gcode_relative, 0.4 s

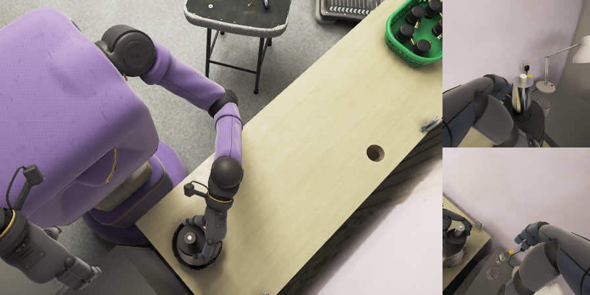R 378 -79 472, 0 0 -100, 100 0 0, 83, tips 17 -11 104, 26 92 107, 7 92 107. L 481 81 214, -22 -60 -77, -94 35 -1, 67, tips 18 2 106, 26 -80 107, 7 -80 107. Camera 552 105 1066, -22 21 -95, 68 73 0

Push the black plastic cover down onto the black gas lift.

T2 G91 G1 X6.6 Y15.9 Z15.1 A0.0 B0.0 C0.0 S82.6
T2 M100 (thumb) -0.2 16.1 -3.3
T2 M100 (index) 0.0 -17.9 -0.1
T2 M100 (middle) 0.0 -16.9 -0.1
